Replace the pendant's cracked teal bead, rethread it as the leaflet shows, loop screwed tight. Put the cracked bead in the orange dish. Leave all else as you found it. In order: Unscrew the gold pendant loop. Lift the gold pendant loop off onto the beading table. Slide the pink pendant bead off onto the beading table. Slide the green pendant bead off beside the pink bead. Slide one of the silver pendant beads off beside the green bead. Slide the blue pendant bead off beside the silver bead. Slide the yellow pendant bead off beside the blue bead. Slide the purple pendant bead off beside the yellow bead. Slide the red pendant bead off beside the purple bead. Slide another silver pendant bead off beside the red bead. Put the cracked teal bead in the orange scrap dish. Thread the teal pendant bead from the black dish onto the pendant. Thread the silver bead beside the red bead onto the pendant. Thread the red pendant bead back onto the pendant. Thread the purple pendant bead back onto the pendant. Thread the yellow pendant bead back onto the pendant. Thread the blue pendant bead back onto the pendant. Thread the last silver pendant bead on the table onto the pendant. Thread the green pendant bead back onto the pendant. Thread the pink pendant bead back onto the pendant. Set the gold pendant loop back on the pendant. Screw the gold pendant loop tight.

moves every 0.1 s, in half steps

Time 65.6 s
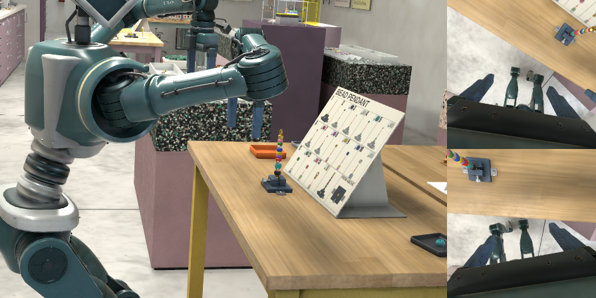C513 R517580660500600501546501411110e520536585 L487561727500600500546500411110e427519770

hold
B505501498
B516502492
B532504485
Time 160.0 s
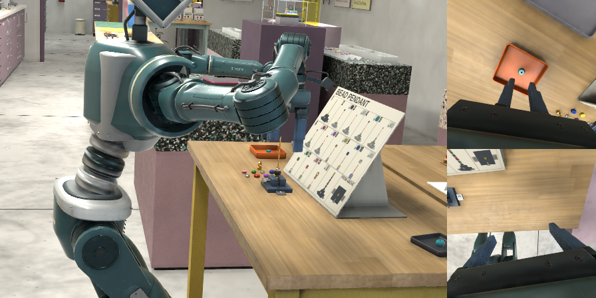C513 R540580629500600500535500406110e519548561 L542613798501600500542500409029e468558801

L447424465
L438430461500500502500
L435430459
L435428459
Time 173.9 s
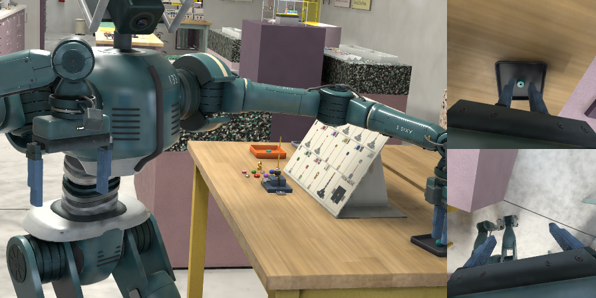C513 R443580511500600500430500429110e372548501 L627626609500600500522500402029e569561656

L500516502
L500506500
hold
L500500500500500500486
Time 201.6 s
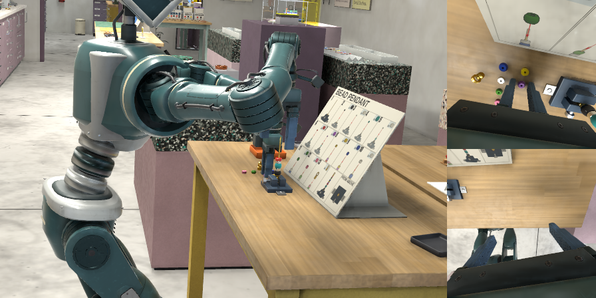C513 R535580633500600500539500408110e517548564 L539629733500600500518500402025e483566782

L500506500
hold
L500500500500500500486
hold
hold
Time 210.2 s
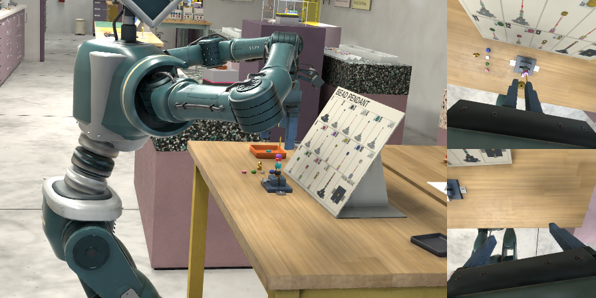C513 R535580633500600500539500408110e517548564 L545586708500600501518501402015e495544763

L498502470
hold
hold
hold
L500518500
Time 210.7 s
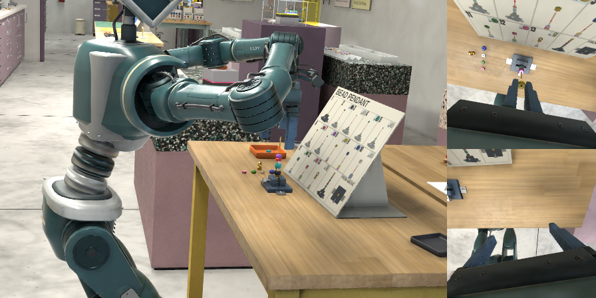C513 R535580633500600500539500408110e517548564 L544586706500600500519500402015e496544761

L500532500
L500534502
L500526502
L500534500
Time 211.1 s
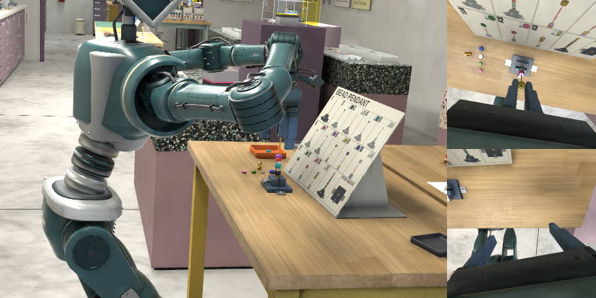C513 R535580633500600500539500408110e517548564 L545592706500600500518500402015e496548762

L500548500
L500552500
L500546500
L500530500
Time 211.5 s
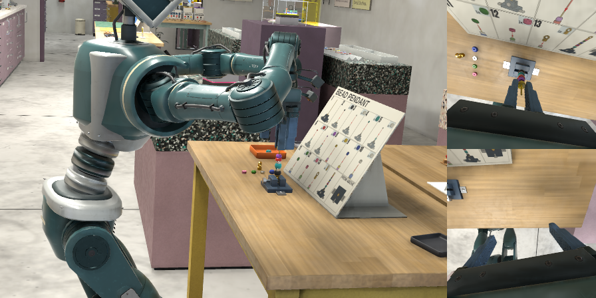C513 R535580633500600500539500408110e517548564 L544602706500600500518500402015e496552762

L500516500
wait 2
L500500500
hold
L500500500500500500511
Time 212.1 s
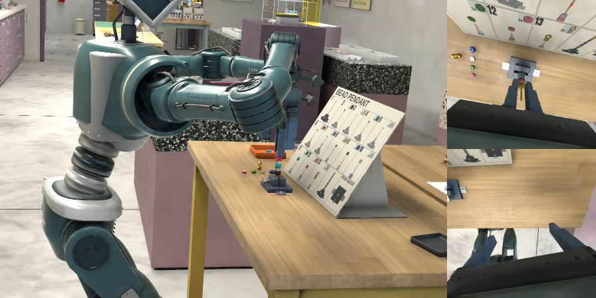C513 R535580633500600500539500408110e517548564 L545604706500600500518500402015e496554763

hold
hold
hold
L500498500
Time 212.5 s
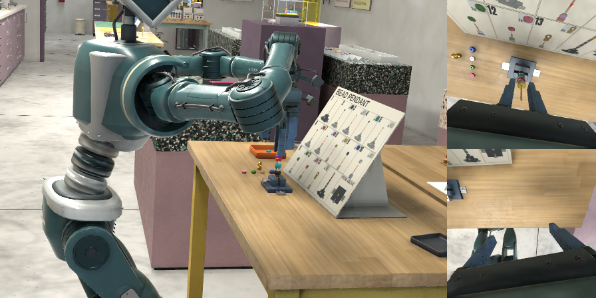C513 R535580633500600500539500408110e517548564 L544604706500600500518500402026e496554763

L500484500
L500466500
L500442500
L499428504
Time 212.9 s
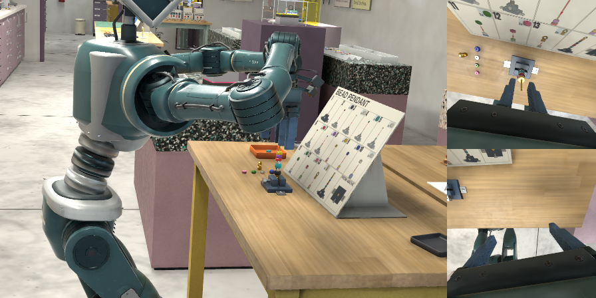C513 R535580633500600500539500408110e517548564 L544595706500600500518500402026e496550762

L499422529
L501436559
L502474585
L500518596
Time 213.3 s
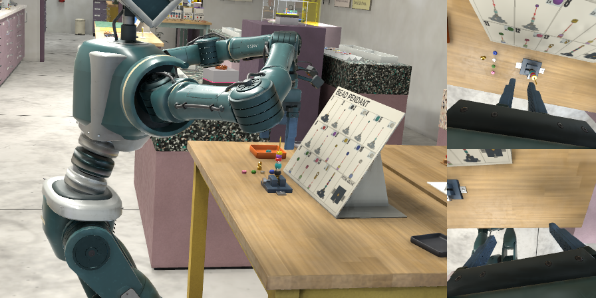C513 R535580633500600500539500408110e517548564 L544586719500600500518500402026e492545768

L499560590
L500582575
L501596567e473542542
L500596565
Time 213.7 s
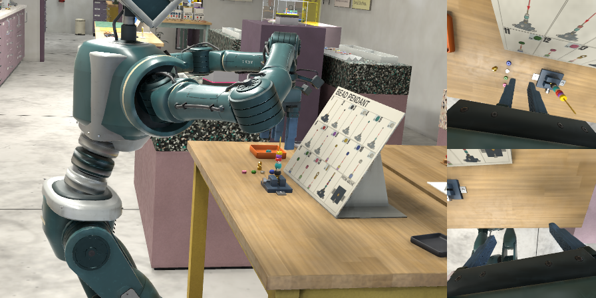C513 R535580633500600500539500408110e517548564 L544603735500600500518500402026e486553779

L499594561
L500590555
L500572535
L501550516
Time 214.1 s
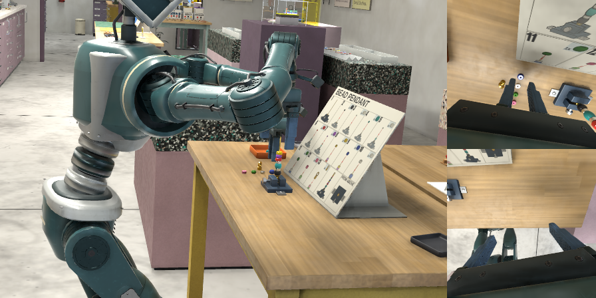C513 R535580633500600500539500408110e517548564 L544620744500600500518500402026e482561784

L499530504
L500514502
hold
hold
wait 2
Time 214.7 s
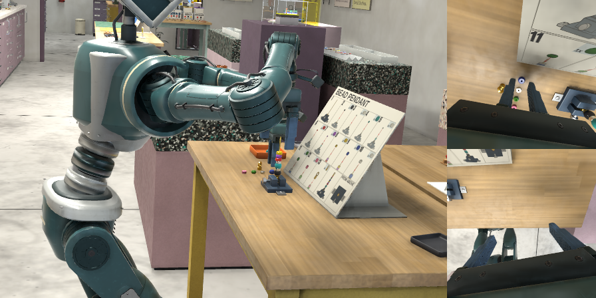C513 R535580633500600500539500408110e517548564 L544623745500600500518500402026e481563784

L500512500
L500524500
L500530500
L500526500
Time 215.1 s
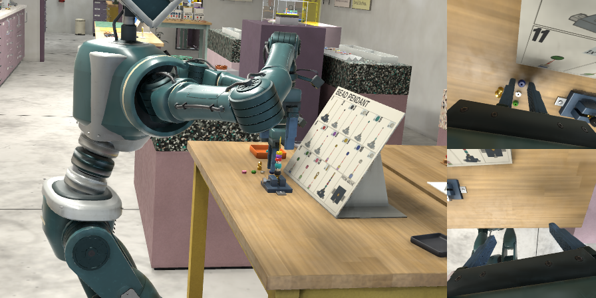C513 R535580633500600500539500408110e517548564 L544627745500600500518500402026e481565784

L500516500
hold
hold
L500500498500500500486
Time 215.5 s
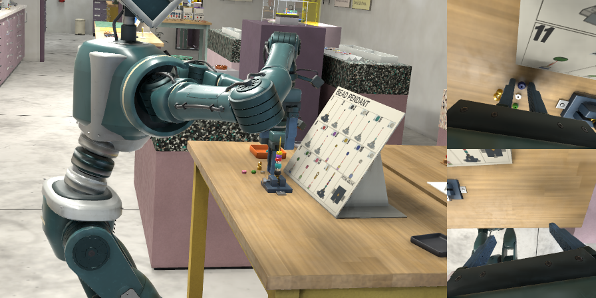C513 R535580633500600500539500408110e517548564 L544629745500600500518500402026e481566784

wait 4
L500500500500500500495
hold
hold
L500480500
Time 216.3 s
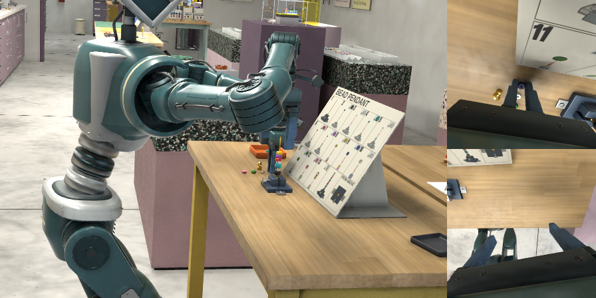C513 R535580633500600500539500408110e517548564 L544629744500600500518500402016e481566784

L500456498
L499430486
L501416471
L502408455
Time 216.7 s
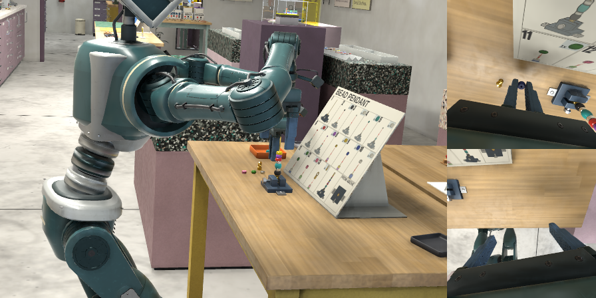C513 R535580633500600500539500408110e517548564 L544616742500600500519500402016e482560784

L500412447
L499412443
L499412439
L499422431
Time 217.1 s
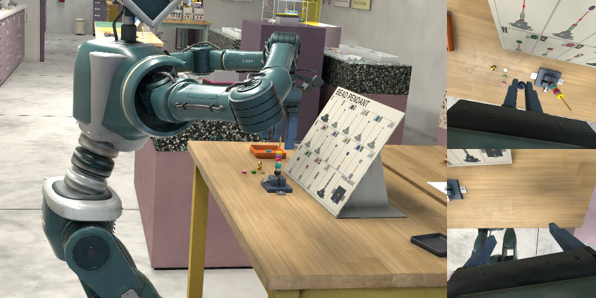C513 R535580633500600500539500408110e517548564 L544597730500600500518500402016e487551777

L501432420
L500452413
L500470413
L500488427
